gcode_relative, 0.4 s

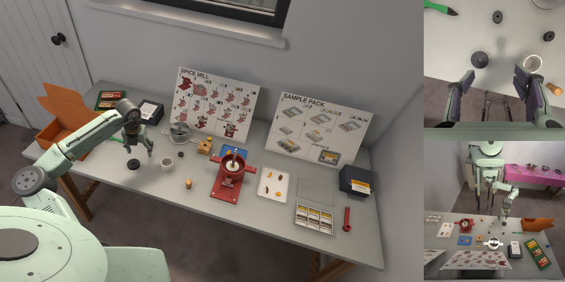R 763 -18 125, 8 -3 -100, -8 -100 2, 78. Base. Camera 37 -222 1004, 66 -9 -74, -6 -100 7

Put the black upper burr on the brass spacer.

G91 G1 X12.2 Y38.4 Z-44.8 A1.0 B3.7 C3.4 S78.2
